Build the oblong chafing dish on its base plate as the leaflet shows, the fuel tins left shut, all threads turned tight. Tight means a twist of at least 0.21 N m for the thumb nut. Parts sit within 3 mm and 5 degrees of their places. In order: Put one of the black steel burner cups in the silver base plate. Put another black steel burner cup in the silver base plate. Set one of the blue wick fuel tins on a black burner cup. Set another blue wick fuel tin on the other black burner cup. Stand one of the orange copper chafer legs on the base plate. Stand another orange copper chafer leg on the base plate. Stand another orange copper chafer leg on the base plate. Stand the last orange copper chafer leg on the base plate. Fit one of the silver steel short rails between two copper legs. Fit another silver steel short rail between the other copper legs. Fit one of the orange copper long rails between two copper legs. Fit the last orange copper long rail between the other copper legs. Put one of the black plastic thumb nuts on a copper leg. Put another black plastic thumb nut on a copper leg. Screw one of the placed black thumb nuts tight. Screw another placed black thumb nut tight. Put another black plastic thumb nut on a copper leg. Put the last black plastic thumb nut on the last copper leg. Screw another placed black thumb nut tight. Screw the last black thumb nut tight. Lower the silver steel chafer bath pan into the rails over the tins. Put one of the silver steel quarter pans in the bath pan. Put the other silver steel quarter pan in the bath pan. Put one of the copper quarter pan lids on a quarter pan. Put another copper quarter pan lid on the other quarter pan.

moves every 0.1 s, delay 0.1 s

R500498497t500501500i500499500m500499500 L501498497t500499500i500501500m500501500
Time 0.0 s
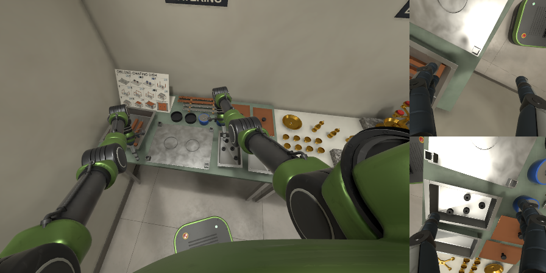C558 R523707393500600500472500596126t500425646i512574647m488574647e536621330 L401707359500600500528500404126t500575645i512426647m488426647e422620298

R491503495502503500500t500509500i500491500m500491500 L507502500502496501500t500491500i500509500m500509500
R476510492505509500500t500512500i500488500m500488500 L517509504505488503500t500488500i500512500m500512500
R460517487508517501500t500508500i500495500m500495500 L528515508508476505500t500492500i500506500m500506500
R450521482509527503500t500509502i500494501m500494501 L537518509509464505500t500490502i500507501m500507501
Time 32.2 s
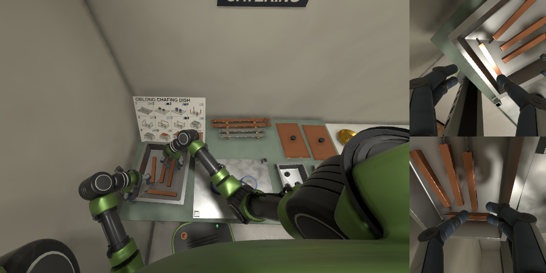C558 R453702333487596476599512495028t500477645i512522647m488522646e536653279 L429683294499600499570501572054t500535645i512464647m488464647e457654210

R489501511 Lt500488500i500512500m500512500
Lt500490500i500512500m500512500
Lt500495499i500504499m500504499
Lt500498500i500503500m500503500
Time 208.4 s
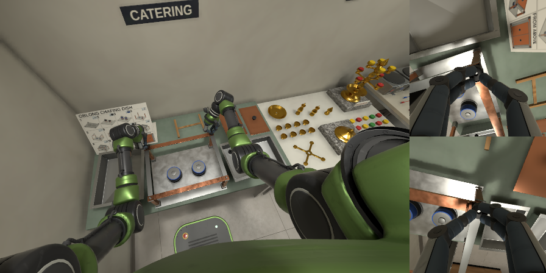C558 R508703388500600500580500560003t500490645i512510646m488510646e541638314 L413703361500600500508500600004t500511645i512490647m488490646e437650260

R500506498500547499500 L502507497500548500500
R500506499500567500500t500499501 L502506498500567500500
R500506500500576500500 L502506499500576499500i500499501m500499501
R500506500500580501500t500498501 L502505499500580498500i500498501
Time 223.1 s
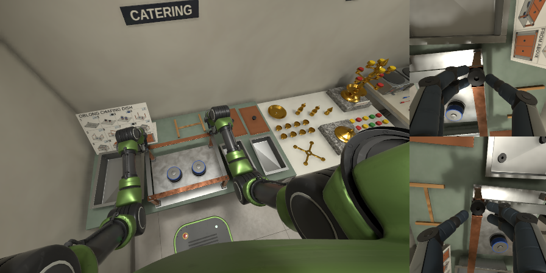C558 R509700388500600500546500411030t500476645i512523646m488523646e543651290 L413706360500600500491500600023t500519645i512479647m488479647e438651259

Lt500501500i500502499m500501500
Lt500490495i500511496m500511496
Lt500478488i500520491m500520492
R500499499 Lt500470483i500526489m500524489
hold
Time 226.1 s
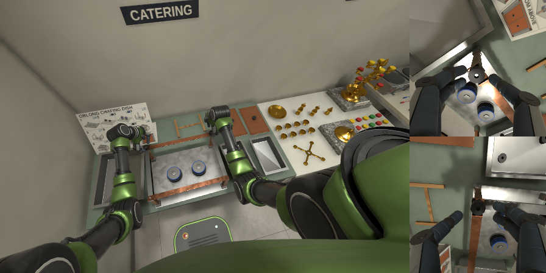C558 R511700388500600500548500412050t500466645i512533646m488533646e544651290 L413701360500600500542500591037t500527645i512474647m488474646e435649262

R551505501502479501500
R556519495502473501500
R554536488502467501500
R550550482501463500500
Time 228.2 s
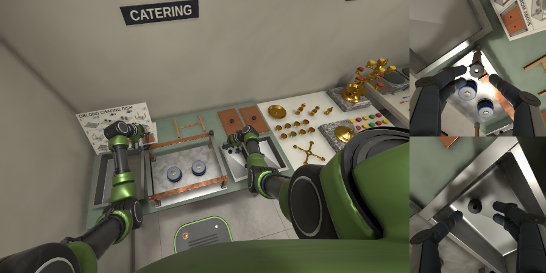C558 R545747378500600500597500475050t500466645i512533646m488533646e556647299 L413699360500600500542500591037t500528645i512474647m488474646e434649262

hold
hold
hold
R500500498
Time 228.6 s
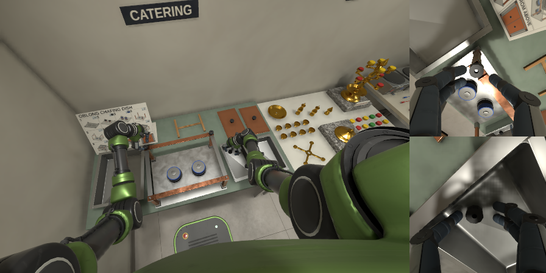C558 R545751378500600500597500475050t500466645i512533646m488533646e556646302 L413699360500600500542500591037t500528645i512474647m488474646e434649262

hold
hold
hold
Rt500508500i500492500m500492500
Rt500511500i500488500m500489500
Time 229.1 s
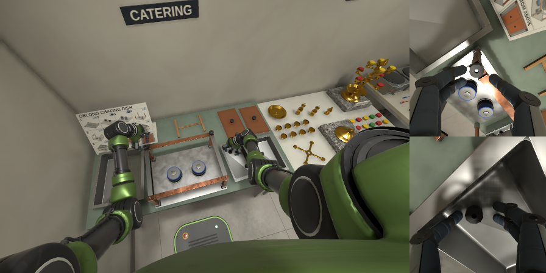C558 R545751378500600500597500475050t500466645i512533646m488533646e556646302 L413699360500600500542500591037t500528645i512474647m488474646e434649262

Rt500512500i500488500m500488500
Rt500511500i500488500m500489500
Rt500502500i500498500m500499500
Rt500507498i500494499m500495499
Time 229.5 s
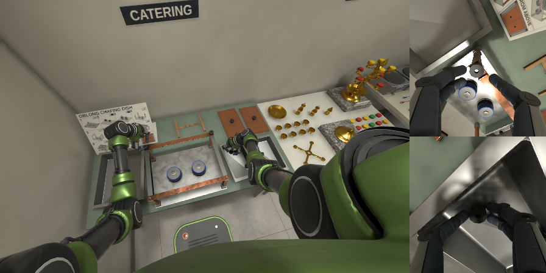C558 R545751378500600500597500475024t500479645i512520647m488520647e556646302 L413699360500600500542500591037t500528645i512474647m488474646e434649262

R500499499t500512495i500491497m500491497
Rt500515494i500488496m500488496
R500490499
R500474499i500487495m500488496
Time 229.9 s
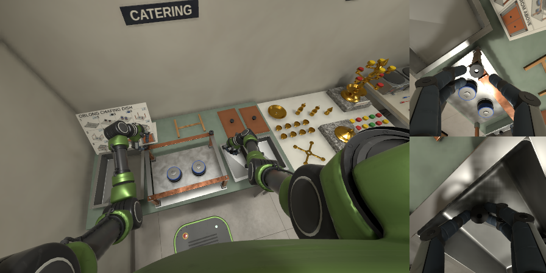C558 R545751378500600500597500475020t500482644i512519646m488519646e556646302 L413699360500600500542500591037t500528645i512474647m488474646e434649262

R500461497 L505496496500504500500
R501453493 L513491490500511500500
R504452482500501500500t500513496i500488496 L528486482500522500500
R508453468500502500500 L546482474500534500500
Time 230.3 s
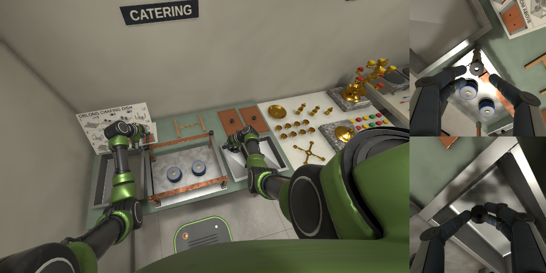C558 R545738376500600500597500475020t500482644i512519646m488519646e555651290 L417697358500600500551500586037t500528645i512474647m488474646e435650261

R511457458500503500500 L556482471500541500500
R512463455500503500500 L557484472500541500500
R509473463 L545489478500533499500
R505484477 L527494487500521499500
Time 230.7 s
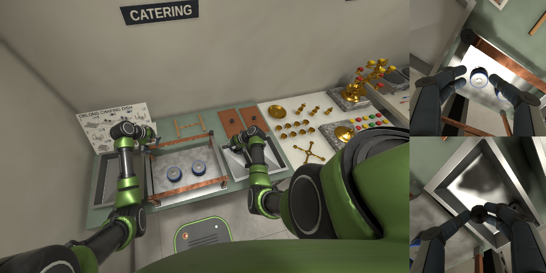C558 R549725364500600501596500472020t500482644i512519646m488519646e554655274 L434692350499600500582501557037t500528645i512474647m488474646e439652257

R502493489
hold
hold
hold
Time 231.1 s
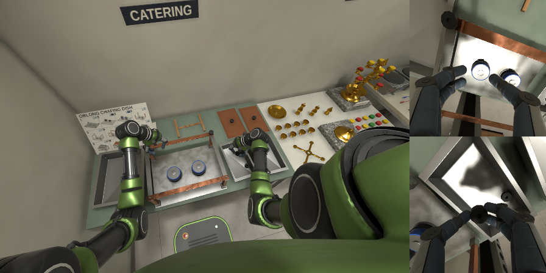C558 R549724361500600500596500472020t500482644i512519646m488519646e554656271 L437692349500600500587500550037t500528645i512474647m488474646e440652257

hold
hold
L500499498
L500499498
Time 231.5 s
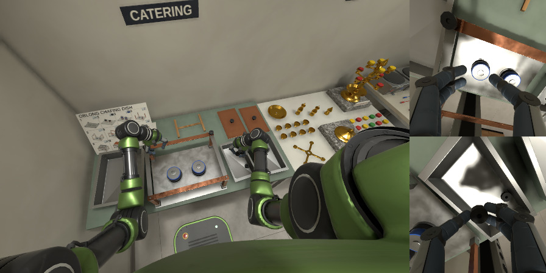C558 R549724361500600500596500472020t500482644i512519646m488519646e554656271 L437692349500600500587500550037t500528645i512474647m488474646e440652257

hold
hold
hold
hold
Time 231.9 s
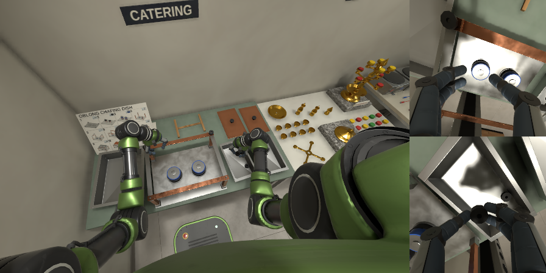C558 R550724361500600500596500472020t500482644i512519646m488519646e554656271 L437692349500600500587500550037t500528645i512474647m488474646e440652257

hold
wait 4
B501498497
B502491486
B504482472
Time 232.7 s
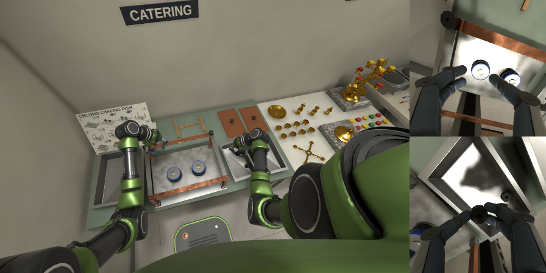C558 R550723362501600500596499472020t500482644i512519646m488519646e555656272 L438692349500600500587500550037t500528645i512473647m488474646e441652258

B507473458
L506499501 B509465446
B509458437
B510455431
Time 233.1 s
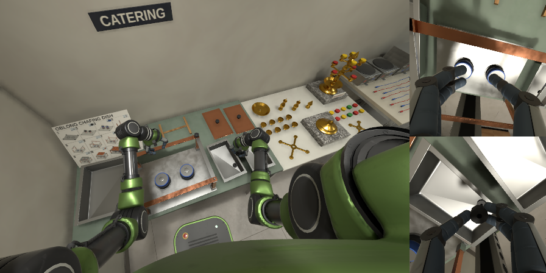C558 R551724361501600500596500472020t500482644i512519646m488519646e555656271 L438692349500600500587500549037t500528645i512473647m488474646e441652257

B510454429
R499498496500500500500 B510454429
B509457433
B508462440
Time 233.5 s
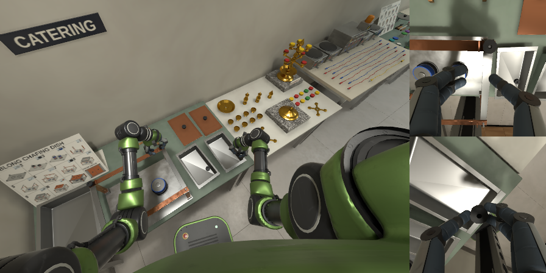C558 R549724360500600500596500472020t500482644i512519646m488519646e553656270 L437692348500600500587500550037t500528645i512473647m488474646e439652256

B507468450
B506475461
B504485475
B502494490
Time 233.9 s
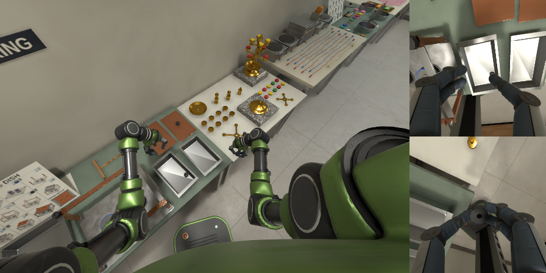C558 R548724360500600500596500472020t500482644i512519646m488519646e553656270 L436692348499600500587501550037t500528645i512473647m488474646e439652256

hold
R497498498
hold
hold
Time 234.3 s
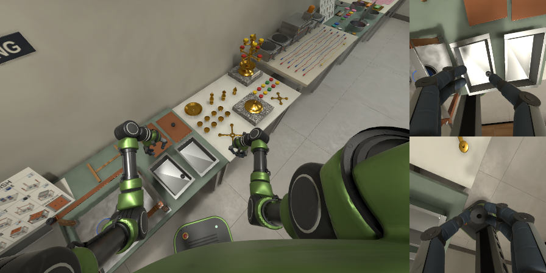C558 R550723361501600500596500472020t500482644i512519646m488519646e555656271 L437692349500600500587500550037t500528645i512473647m488474646e441652257

hold
hold
hold
hold
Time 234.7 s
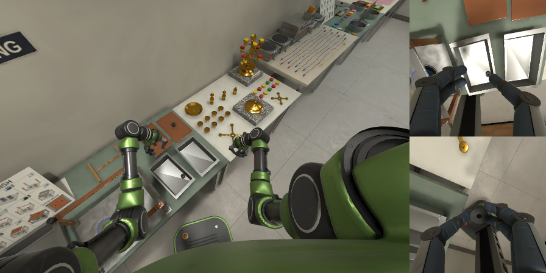C558 R549724361500600500596500472020t500482644i512519646m488519646e553656271 L437692349500600500587500550037t500528645i512473647m488474646e439652256

hold
hold
hold
hold
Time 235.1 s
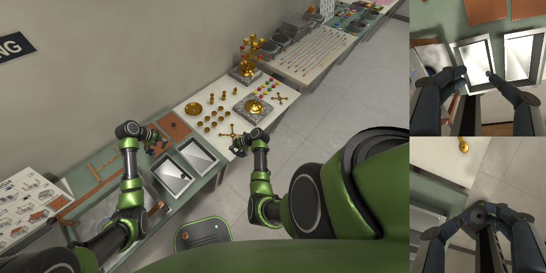C558 R550724361500600500596500472020t500482644i512519646m488519646e554656271 L437692349500600500587500550037t500528645i512473647m488474646e440652257

hold
L511515493500510500500
L522532485500522500500
L535551477500537500500
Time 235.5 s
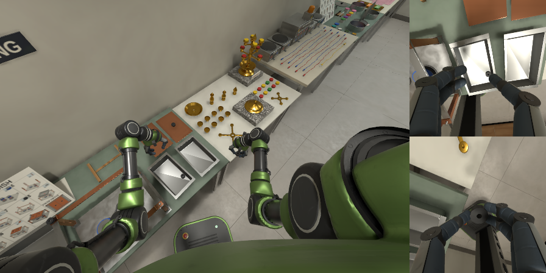C558 R549724361500600500596500472020t500482644i512519646m488519646e554656271 L440696347500600500591500541037t500528645i512473647m488474646e441652256

L544563472500548500500
L550571469500554500500
L552572469500556499500
L547566471500551499500
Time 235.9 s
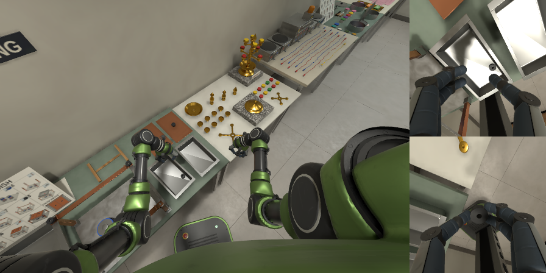C558 R549724361500600500596500472020t500482644i512519646m488519646e554656271 L455718339499600500599501487037t500528645i512473647m488474646e444653255

L540556475500542499500
L527538482500528499500
hold
hold
